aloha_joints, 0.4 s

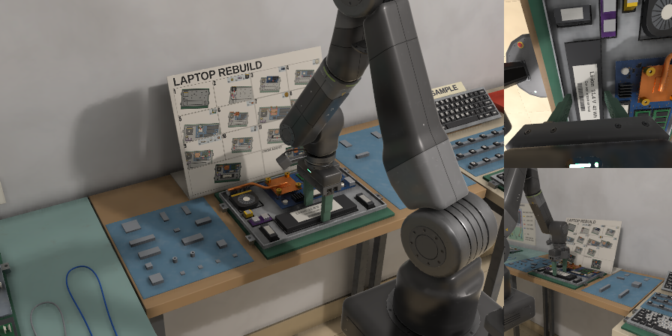R joints -12 37 110 0 33 -78, 435 14 31, -1 0 -100, 100 1 -1, 62. Torso joints 433. Base. Camera -507 653 835, 76 -38 -52, -45 -89 -1
[-0.212, 0.645, 1.928, 0.001, 0.578, -1.365, 0.56, 0.433, 0.000, 0.000, 0.000]

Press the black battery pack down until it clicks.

[-0.214, 0.622, 1.931, 0.000, 0.589, -1.363, 0.56, 0.433, 0.000, 0.000, 0.000]
